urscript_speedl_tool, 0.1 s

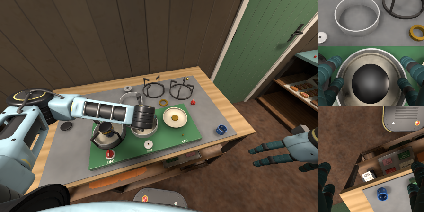R 371 391 104, 0 100 -1, -99 0 11, 112, tips 19 -66 131, 19 66 131, -19 66 131, -19 -66 131. L -85 479 338, -17 79 59, 96 1 26, 83, tips 19 50 131, 19 -49 131, -19 -50 131, -19 50 131. Base. Camera 611, 0 77 64, 100 0 0

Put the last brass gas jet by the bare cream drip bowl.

speedl(in_tool([0.000, 0.000, 0.000, 0.00, 0.00, 0.00]), a=5) # right
rq_move(0) # right
set_thumb([0.000, 0.000, 0.000]) # right
set_index([0.000, 0.000, 0.000]) # right
set_middle([0.000, 0.000, 0.000]) # right
set_ring([0.000, 0.000, 0.000]) # right
speedl(in_tool([0.080, -0.017, -0.079, 0.00, 0.00, 0.00]), a=5) # left
rq_move(69) # left
set_thumb([0.000, -0.028, -0.003]) # left
set_index([0.000, 0.033, 0.000]) # left
set_middle([0.000, 0.032, 0.001]) # left
set_ring([0.000, -0.025, -0.001]) # left
set_base([0.000, 0.000, 0.00])
